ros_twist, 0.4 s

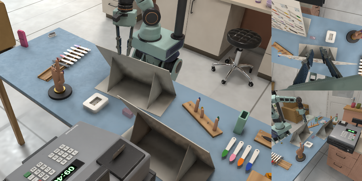R 462 161 328, 15 9 -98, 48 -88 0, 28. Base. Camera 1279 861 998, -61 -46 -65, -62 78 2

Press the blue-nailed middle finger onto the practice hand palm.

twist: {linear: {x: -0.145, y: 0.224, z: -0.015}, angular: {x: 0.07, y: -0.15, z: -0.27}}
gripper: {position: 0.028}
cmd_vel: {linear: {x: 0.000, y: 0.000}, angular: {z: 0.000}}
